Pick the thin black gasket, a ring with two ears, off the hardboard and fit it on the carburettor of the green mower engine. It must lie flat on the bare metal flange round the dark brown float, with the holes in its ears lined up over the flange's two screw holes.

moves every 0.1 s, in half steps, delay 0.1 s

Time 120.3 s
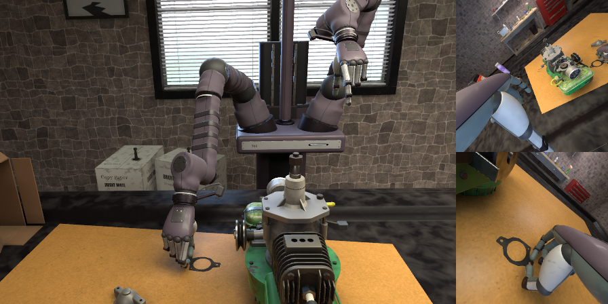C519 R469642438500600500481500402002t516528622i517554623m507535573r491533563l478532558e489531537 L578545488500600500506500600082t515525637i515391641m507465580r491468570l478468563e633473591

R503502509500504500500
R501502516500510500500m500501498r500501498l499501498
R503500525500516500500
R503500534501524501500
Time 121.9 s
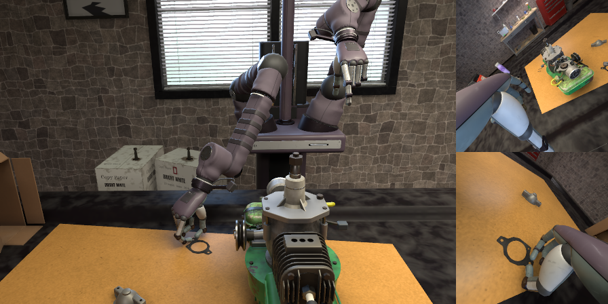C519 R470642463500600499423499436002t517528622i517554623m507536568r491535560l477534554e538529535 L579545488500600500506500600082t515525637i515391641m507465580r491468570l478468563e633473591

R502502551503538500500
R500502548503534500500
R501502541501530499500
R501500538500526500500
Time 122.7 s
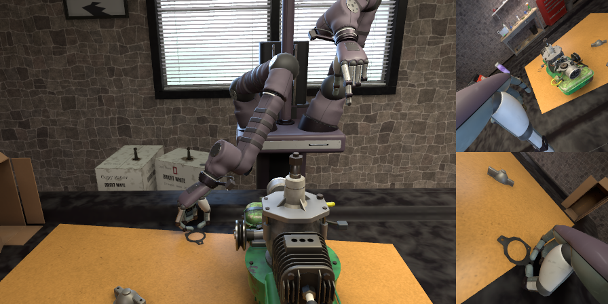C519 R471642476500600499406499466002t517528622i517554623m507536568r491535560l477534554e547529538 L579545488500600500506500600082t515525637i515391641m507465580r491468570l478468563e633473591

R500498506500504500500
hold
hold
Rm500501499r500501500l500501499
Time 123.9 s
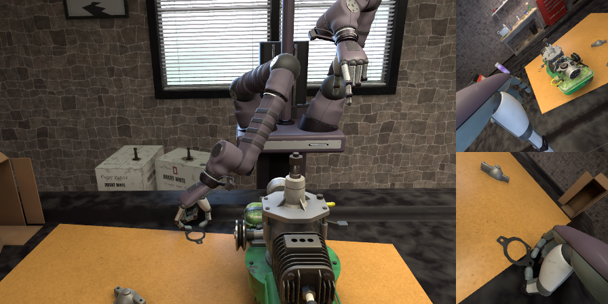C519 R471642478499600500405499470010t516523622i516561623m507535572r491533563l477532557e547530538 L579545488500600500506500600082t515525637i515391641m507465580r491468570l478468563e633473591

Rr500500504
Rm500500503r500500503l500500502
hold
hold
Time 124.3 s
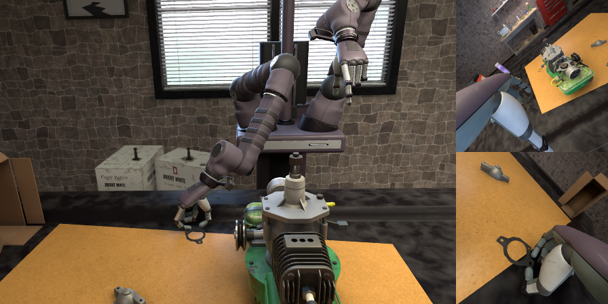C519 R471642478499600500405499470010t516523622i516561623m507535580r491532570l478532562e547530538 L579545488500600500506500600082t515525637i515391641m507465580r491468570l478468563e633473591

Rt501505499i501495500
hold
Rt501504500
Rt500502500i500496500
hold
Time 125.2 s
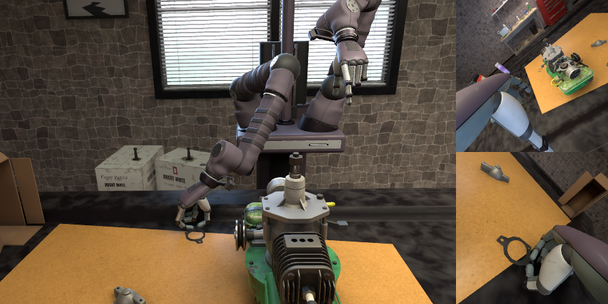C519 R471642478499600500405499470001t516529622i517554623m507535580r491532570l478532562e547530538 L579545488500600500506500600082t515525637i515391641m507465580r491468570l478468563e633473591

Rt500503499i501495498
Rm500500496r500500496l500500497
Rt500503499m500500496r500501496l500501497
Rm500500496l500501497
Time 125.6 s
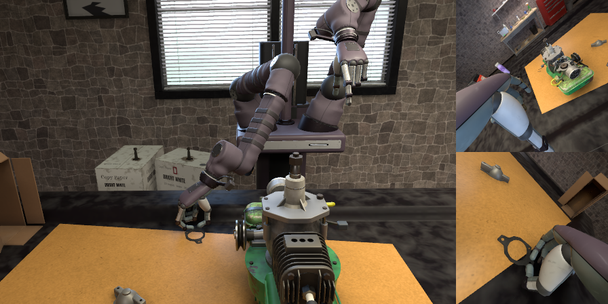C519 R471642478499600500405499470001t517528621i517553623m507535575r491532566l478532559e547530538 L579545488500600500506500600082t515525637i515391641m507465580r491468570l478468563e633473591

Rm500500496r500501497l500501497
Rm500500496r500501497l500501497 Lt500499500i500501500
R500492503 L496502501500506500500t500496502i500505500
R500482503m500501498r500502498l499501498 L490506501501514499500t500494502i500505500
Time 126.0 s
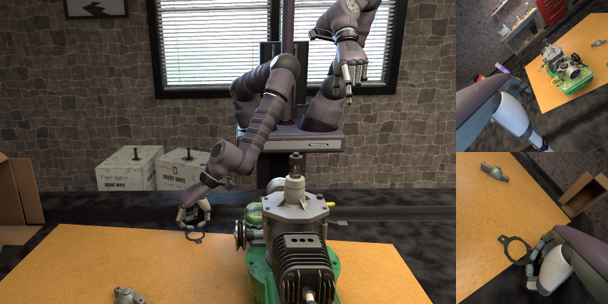C519 R471642478499600500405499470001t517529622i517553623m507535570r491534561l478533555e547530538 L579545488500600500506500600082t515525637i515391641m507465580r491468570l478468563e633473591

R499468501 L483510503504524496500i500505500
R499454501 L477514503504532493500t500494502i500503501r500500499
R499438501 L470518501504540493500t500491503i500507502m500500497r500499497l500500497
R500422503501500499500 L466524503506548492500t500501500i500501500m500500501r501500500l500501500
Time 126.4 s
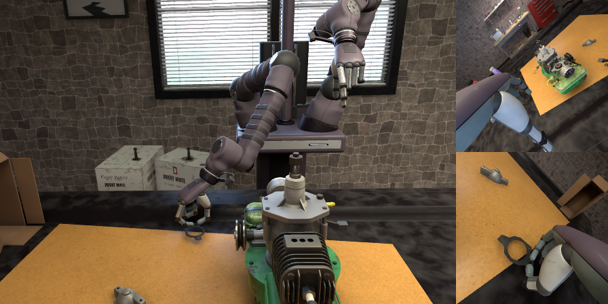C519 R471638478499600500405499470001t517529622i517553623m507536568r491536559l477534553e547526539 L576547488502600502517498598073t515518639i515397641m507465580r491468570l478468563e632474589

R507410501503502489500 L460528502509558492500t500503499i500499499m500500501r500500501l500500501
R516400499507504476500 L453532504510566490500
R523408500512506461500 L450534501509570489500
R528420500516506448500 L448536504510572487500
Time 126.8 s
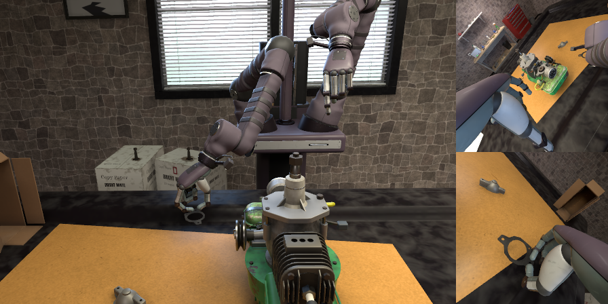C519 R472623478507600502404507472001t517529622i517553623m507536568r491536559l477534553e536508546 L570552488509599505550491586072t515518640i515398641m507465580r491468570l478468563e628475582

R534436500518508438500 L448538504510574487500
R537444498519508434500 L448538504511574489500
R538450499520508432500 L448538504511574489500
R541454499519508431500 L450536504510574490500
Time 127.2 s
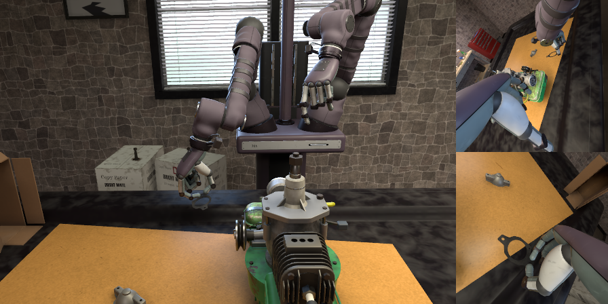C519 R479614478535593509409536477001t517529622i517553623m507536568r491536559l477534553e516500550 L562558488518598505577483562072t515518639i515398641m507465580r491468570l478468563e625478574

R542458500519508431500 L452534502509576492500
R542460500519508431500 L456530501504576496500
R544462502519508431500 L462522498497574503500
R544464502519510431500 L469512494491572511500
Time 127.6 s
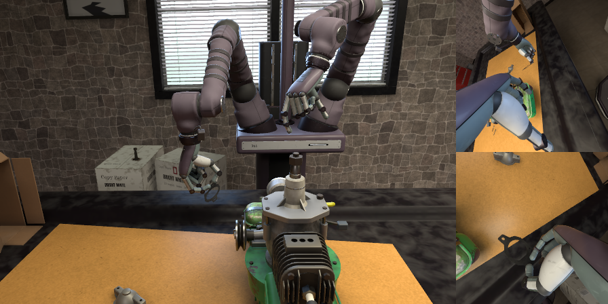C519 R487606478567573516429569487001t517529622i517553623m507536568r491536559l477534553e499502550 L554564488525597500594476523072t515519639i515398641m507465580r491468570l478468563e621484562

R545464503519510431500 L480500488486568522500
R548466503519510431500 L492490483480562534500
R548468503519508431500 L502480479478556544500
R551468503519508431500 L510474476475550549500
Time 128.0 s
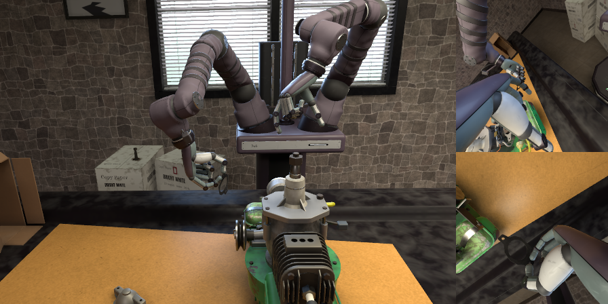C519 R495598478590541517459591499001t517529622i517553623m507536568r491536559l477534553e488511548 L549565485512598486598486485072t515519639i515398641m507465580r491468570l478468563e624489556

R551468503519508431500 L513470473474548553500
R552468505520510429500 L516470470473546555500
R554470506520510429500 L516472470474546556500
R554470506520510432500 L516474470474546556500
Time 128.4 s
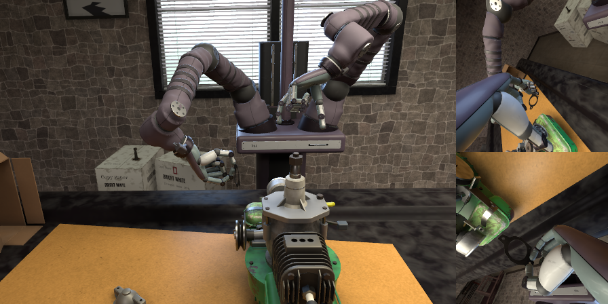C519 R504591478599502515496599510001t517529622i517553623m507536568r491536559l477534553e480521546 L549561480478594473590509458072t515519639i515397641m507465580r491468570l478468563e637494553

R555468505520510432500 L514474469474546556500
R555468505519510434500 L514474466474546556500
R557468506519508434500 L512476466475546555500
R554470506518508435500 L512478466475544555500
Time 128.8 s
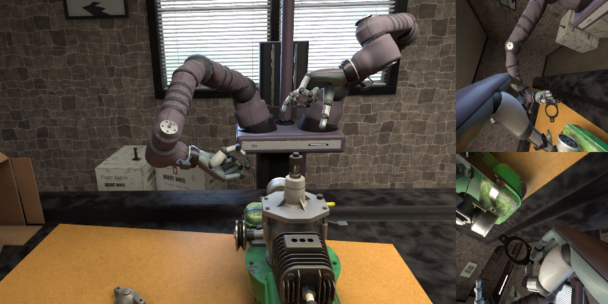C519 R513584479593464508534592520001t517529622i517553623m507536568r491536559l477534553e474529545 L549555475443577471570526434072t515519639i515397641m507465580r491468570l478468563e648506546

R552470508516508439500 L509482469475542552500
R549472508516508445500 L506486469477540548500
R548468506515508452500 L493502476480534542500
R547466505513506456500 L476526484486528534500
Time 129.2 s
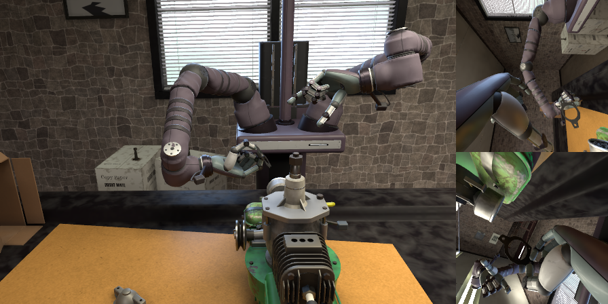C519 R522576479572431497567569526001t517529622i517553623m507536568r491536559l477534553e470537545 L549550469415549480539533414072t515519639i515397641m507465580r491468570l478468563e648528534

R545460503509504466500 L463546494490518524500
R544454502506502477500 L458554502
R537454500 L460552508
R533458499 L467544510
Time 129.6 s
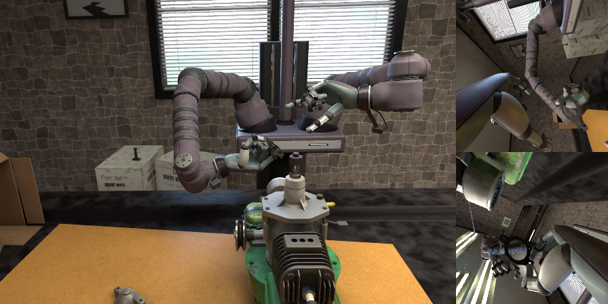C519 R528569478558419492579554528001t517529622i517553623m507536568r491536559l477534553e470537545 L543557468408536487525532409072t515519639i515397641m507465580r491468570l478468563e643537529

R523468500 L476530507
R514482500 L487516504
hold
L500500503
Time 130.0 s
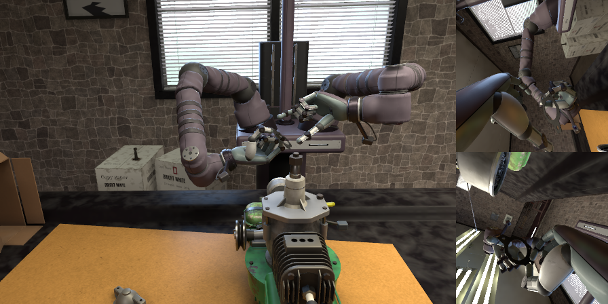C519 R532565478557419491580553528001t517529622i517553623m507536568r491536559l477534553e471534545 L539562468408536487525532409072t515519639i515397641m507465580r491468570l478468563e642539528

hold
hold
hold
hold
L501496504
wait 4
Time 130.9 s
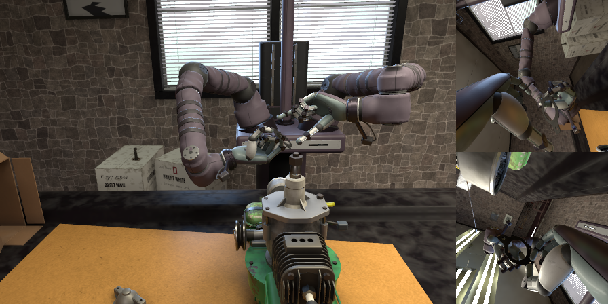C519 R532565478558419492580553528001t517529622i517553623m507536568r491536559l477534553e471534545 L539562469408536487526532409072t515519639i515397641m507465580r491468570l478468563e642539528

L499502504
L496506504
L491512506
L489514506501500499500
L487516504
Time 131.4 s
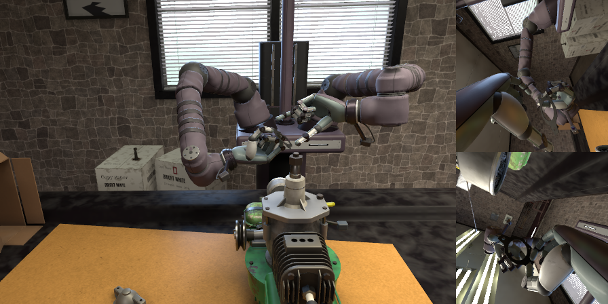C519 R532565478558419492580553528001t517529622i517553623m507536568r491536559l477534553e471534545 L538563469408536487526532409072t515519639i515397641m507465580r491468570l478468563e642539528

L487518504
L487518504501500499500
L490516504
L490512504
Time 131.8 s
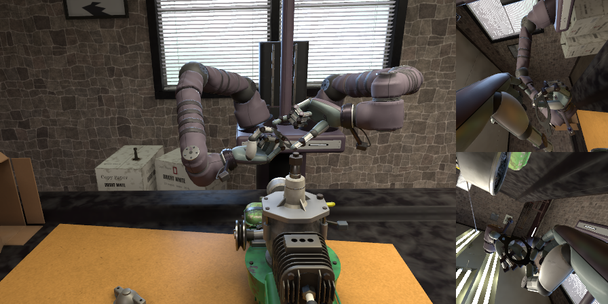C519 R532565478558419492580553528001t517529622i517553623m507536568r491536559l477534553e471534545 L536566469408537488526533409072t515519639i515397641m507465580r491468570l478468563e640541527

L494508503
hold
L500500503
hold
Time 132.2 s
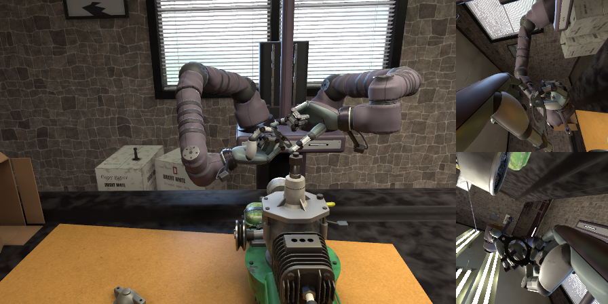C519 R532565478558419492580553528001t517529622i517553623m507536568r491536559l477534553e471534545 L535568470408538488526533409072t515519639i515397641m507465580r491468570l478468563e640541527

hold
Lt500495500i500505500
hold
Lt500495500i500505500
Lt500495500i500505500
Lt500495500i500505500
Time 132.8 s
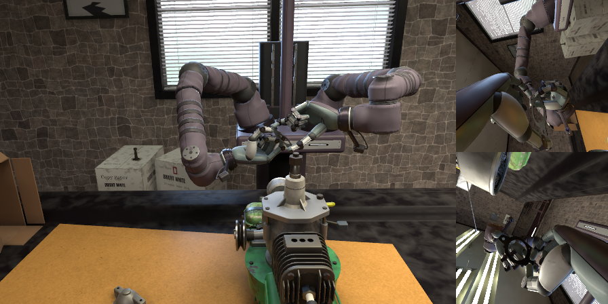C519 R532565478558419492580553528001t517529622i517553623m507536568r491536559l477534553e471534545 L535568470408538488526533409064t515513640i515403641m507465580r491468570l478468563e640541527

Lt499500500i500505500
Lt500499500i500502500
Lt500495501i500506500m500500497r500500497l500500497
Lt500493501m500500496r500500496
Lt500493501i500506500m500500496l500500497
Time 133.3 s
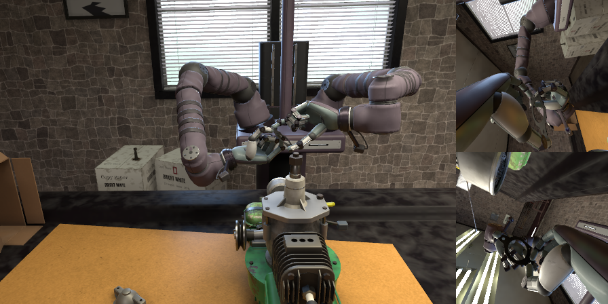C519 R532565478558419492580553528001t517529622i517553623m507536568r491536559l477534553e471534545 L535568470408538488526533409061t515511640i515406640m507465578r491468568l478468561e640541527

Lm500500496r500499496l500499497
Lm500500496l500499497
Lm500500496r500499497l500499497
Lm500499497r500499497l500499497
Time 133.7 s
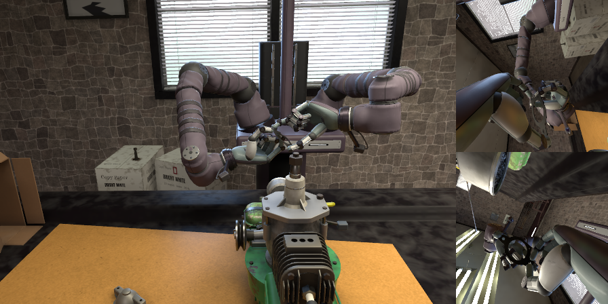C519 R532565478558419492580553528001t517529622i517553623m507536568r491536559l477534553e471534545 L535568469408538488526533409060t515511640i515406640m507465573r491467564l478467558e640541527

Lt500496501i500504501r500499498l500499499
Lt500499500i500501500m500500501r500500501l500500501
Lt500501500i500499500m500501502r500501502l500501502
Lt500503500i500497500
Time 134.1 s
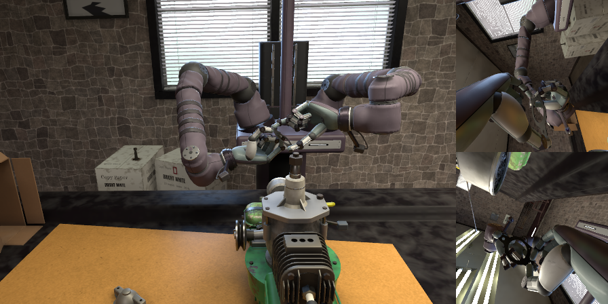C519 R532565478558419492580553528001t517529622i517553623m507536568r491536559l477534553e471534545 L535568470408538488526533409062t515512640i515405640m507464572r491466563l478467557e640541527

Lt500504500i500495500
Lt500505500i500493500m500500503r500501503l500501502
Li500495500m500500505r500501505l500501504
Li500498500m500500505r500501505
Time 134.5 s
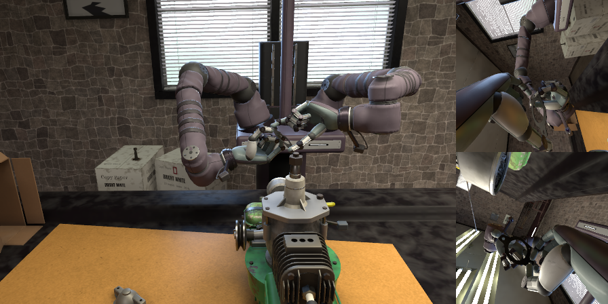C519 R532565478558419492580553528001t517529622i517553623m507536568r491536559l477534553e471534545 L535568470408538488526533409070t515517639i515399640m507465574r491467565l478468559e640541527

Lm500500504l500500503
Lr500500502
hold
Lm500500501
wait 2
L500500503501498499500
hold
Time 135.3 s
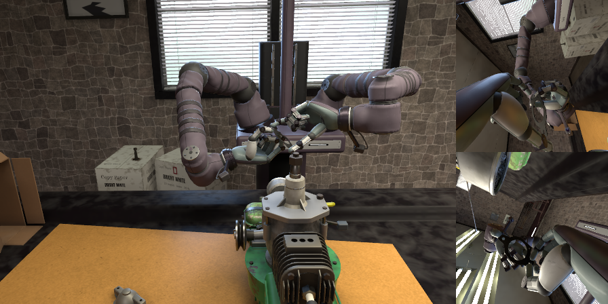C519 R532565478558419492580553528001t517529622i517553623m507536568r491536559l477534553e471534545 L535568470408538488526533409071t515518640i515398640m507465580r491468570l478468562e640541527

hold
hold
Rt499503498r500499501l500500501 L501498501t500495500i500505500
hold
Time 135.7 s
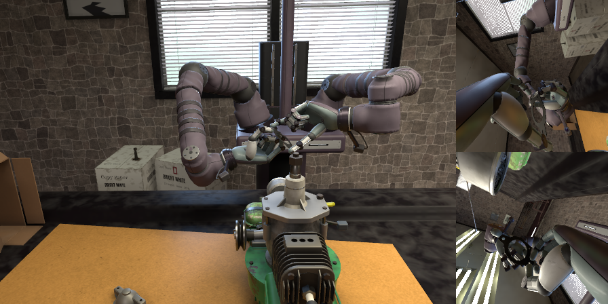C519 R532565478558419492580553528001t517529622i517553623m507536568r491536559l477534553e471534545 L535568470409538487527533410070t515517640i515399640m507465580r491468570l478468562e640541527

Lt500495500i500505500
Lt500495500i500505500
Ri501496498 Lt500495500i500505500
Lt500499500i500501500
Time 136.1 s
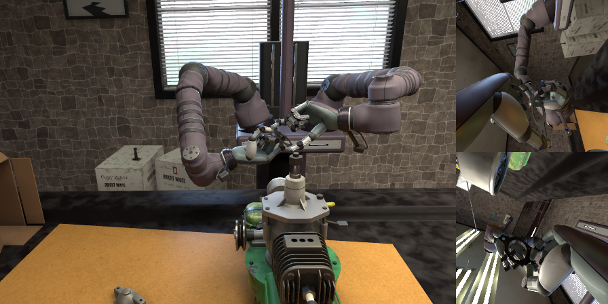C519 R532565478558419492580553528001t517529621i517554623m507536568r491535560l477534554e471534545 L535568469409538487527533410061t515511640i515405640m507465580r491468570l478468562e640541527

Rm500500501 Lt500497501i500505501m500500499r500500499l500500499
Rt499502499 L500498503t499496501i500507500m500500496r500500496l500500497
Lt500494501
Lm500500496r500500496l500500497
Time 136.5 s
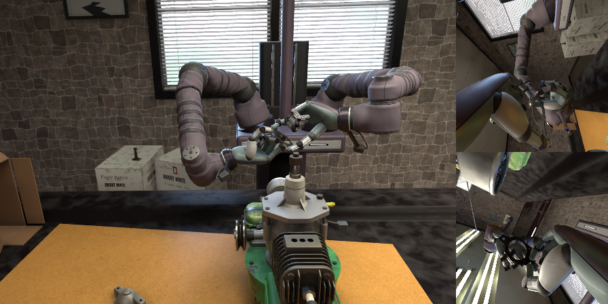C519 R532565478558419492580553528001t517529621i517554623m507536569r491535560l477534554e471534545 L535568470409538487527533410061t515511640i515406641m507465577r491468567l478468560e640541527

Lm500500496r500499496l500499497
Lm500500496l500499497
Lm500500496
Lm500499497r500498498l500499498
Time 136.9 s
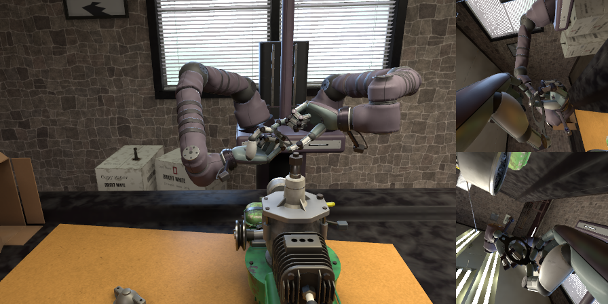C519 R532565478558419492580553528001t517529621i517554623m507536569r491535560l477534554e471534545 L535568469409538487527533410061t515511640i515406640m507465572r491467563l478467556e640541527

Rr500500501l501500501
Rt499501500i500498499
Rt499500500i500499500r500500499l499500500
Rt500498500i500502500r500500499l499500499
Rt500495501i500505500
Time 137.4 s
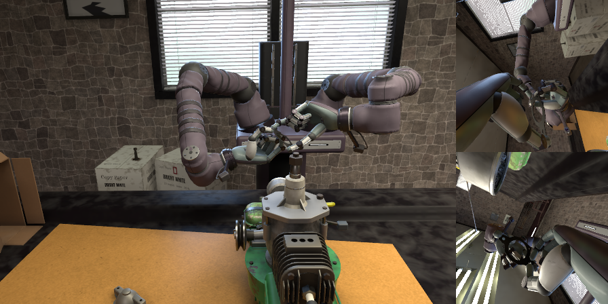C519 R532565478558419492580553528001t516529622i517554623m507536569r491535561l477534555e471534545 L534568469409538487527533410061t515511640i515406640m507464570r491465561l478466555e640541527

Rt499489500i499511500m500499503r500499503l501499502
Rt499491500m500499506r500498506l501498505
Rt499496499i499506499m500500507r500499507l501498506
Rm500500507r500499506l500499505
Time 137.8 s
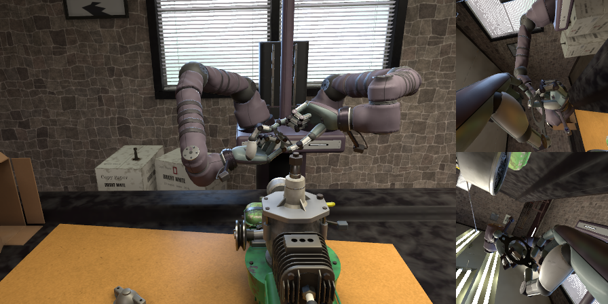C519 R532565478558419492580553528015t516519622i516563623m507535572r491534563l477533556e471534545 L535568469409538487527533410061t515511640i515406640m507464570r491465561l478466555e640541527

Rt500501500r500499504l500499503
Rl500500502
Rm500500501
Rr500500501l500500501
hold
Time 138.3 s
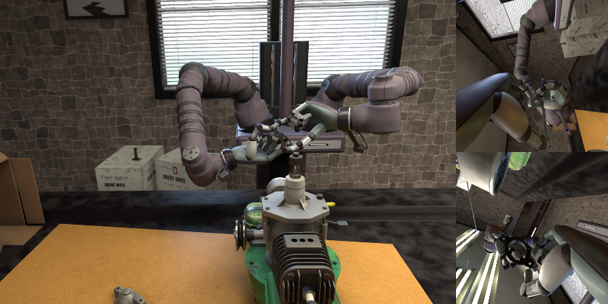C519 R532565478558419492580553528016t515519621i516565622m507535579r491532570l478532562e471534545 L535568469409538487527533410061t515511640i515406640m507464570r491465561l478466555e640541527

hold
R497502503
R494506503
R493510504 L504494501
R491512503 L508488500
R490514504 L514478497500498500500
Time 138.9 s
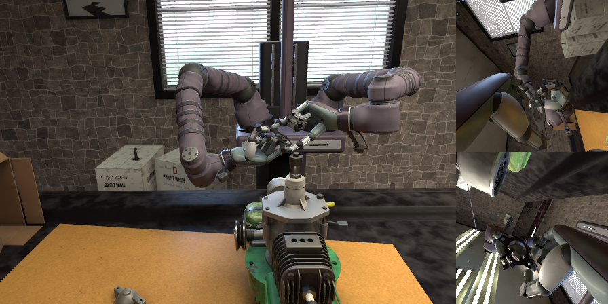C519 R531566478558419492580553528016t515519621i516565622m507535579r491532570l478532562e471535545 L535568469409538487527533410061t515511640i515406640m507464570r491465561l478466555e640541527

R487518504 L517470495500496497500
R486520506 L514474489501490496500
R484522504 L507480485503484492500
R482524504 L502492479504476487500
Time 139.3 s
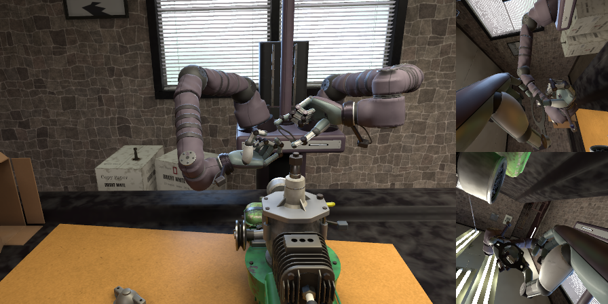C519 R529569479558419492580554528016t515519621i516565622m507535579r491532570l478532562e470537545 L537564468409539485529533410061t515511640i515406640m507464570r491465561l478466555e641539528

R480524505 L496498476506472486500
R476526507 L493502473504468484500
R472524508 L490504470504466484500
R466520508 L490502470506464483500
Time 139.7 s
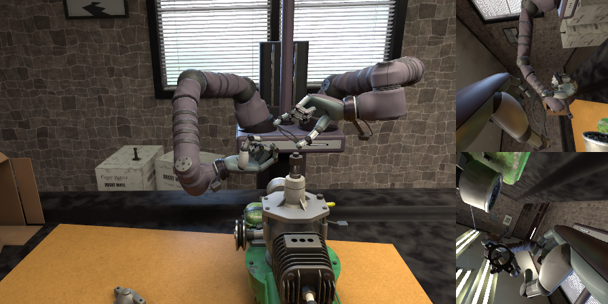C519 R525573479557419492580553528016t515519621i516565622m507535579r491532570l478532562e469540544 L537564463416547474544533417061t515511640i515406640m507464570r491465561l478466555e643534530

R462516510 L490504470506464483500
R457512511e480520511 L489504469504464482500
R453510512e472526514 L490504467504466482500
R453506512e472522517 L488506467504466482500
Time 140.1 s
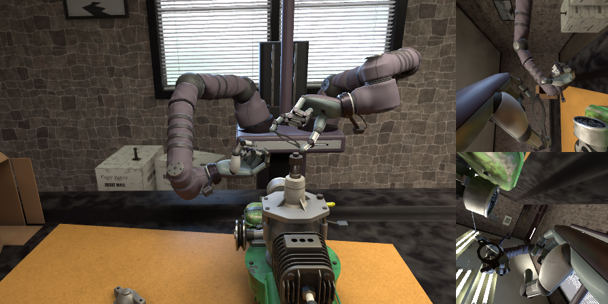C519 R519576480558419491580554528016t515519621i516565622m507535579r491532570l478532562e467543545 L535566457427556459563530429061t515511640i515406640m507464570r491465561l478466555e643526532

R453504512e472522517 L489504469506466483500
R456502512e472520520 L489504469506464483500
R457500511e474518520 L490504467506464483500
R459498512 L489504466504464482500
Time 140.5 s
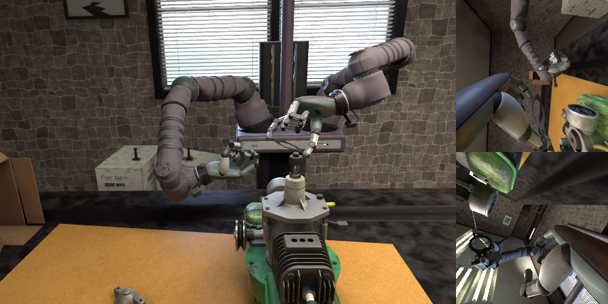C519 R511577482558419492580554528016t515519621i516565622m507535579r491532570l478532562e462546548 L534568451443564449579525444061t515511640i515406640m507464570r491465561l478466555e638519534

R460498511 L489504466504464482500
R463496511e480516514 L489504466504464482500
R465496510e477520517 L489504466504466484500
R467498510e479518518 L486504466504466484500
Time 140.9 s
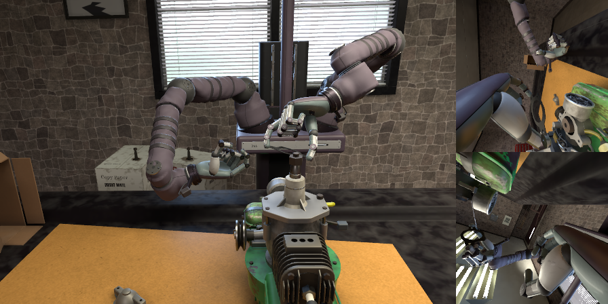C519 R504577484558419492580553528016t515519621i516565622m507535579r491532570l478532562e457549552 L533570443463572441592517464061t515511640i515406640m507464570r491465561l478466555e627510537

R469498508e484514515 L488506465504466482500
R472498508e486516511 L488508465504464482500
R472498508e486516514 L489510466504466482500
R474496508 L489520469504468484500
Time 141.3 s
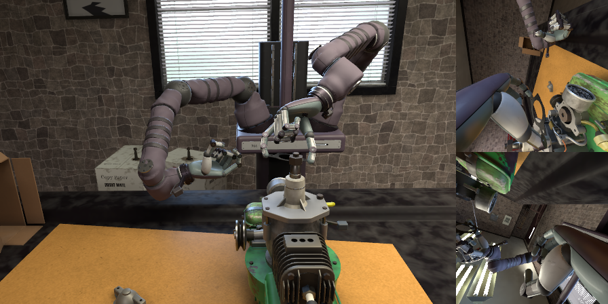C519 R498578485558419491580553528016t515519621i516565622m507535579r491532570l478532562e455551555 L531571437482576438598509483061t515511640i515406640m507464570r491465561l478466555e613505539

R477496508 L490530473503472486500
R479496507 L495544480502478490500
R482498507e491512508 L497550489
R483498505e490514513 L501552496500494497500
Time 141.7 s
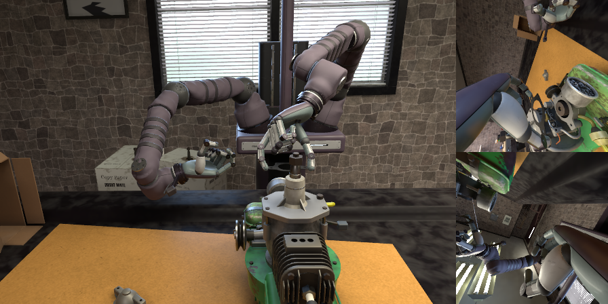C519 R494577486558419492580553528016t515519621i516565622m507535579r491532570l478532562e453552556 L530576433496578438600502497061t515511640i515406640m507464570r491465561l478466555e603506540

R484498507e489516511 L503548500
R486498506 L503542503
R489498506 L503532503
R493496504 L501518501
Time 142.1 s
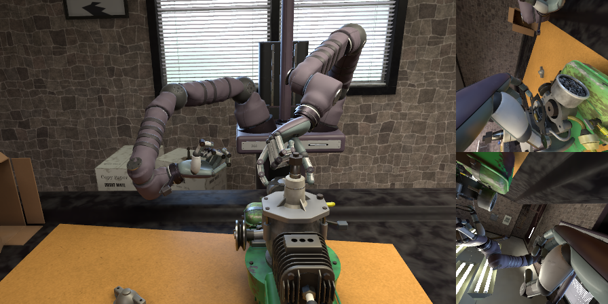C519 R491577486558419492580554528016t515519621i516565622m507535579r491532570l478532562e452553558 L530584432499578438600501500061t515511640i515406640m507464570r491465561l478466555e600508539

hold
hold
hold
L503498503
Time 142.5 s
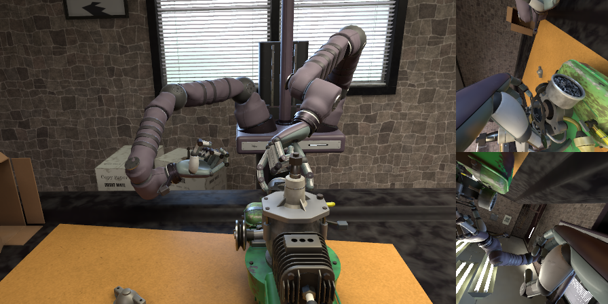C519 R490577487558419492580553528016t515519621i516565622m507535579r491532570l478532562e451554558 L530587432499578438600501500061t515511640i515406640m507464570r491465561l478466555e600509538

hold
L503500503
L503504503
L503508503
L503512503503502500500
L503512503
L503514503504502501500
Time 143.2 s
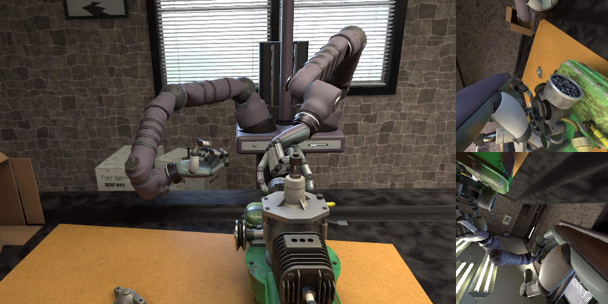C519 R490577487557419492580553528016t515519621i516565622m507535579r491532570l478532562e451554558 L530588432499579438600501499061t515511640i515406640m507464570r491465561l478466555e600510537

L503516503
L501516504503500500500
L503514503
L501512501
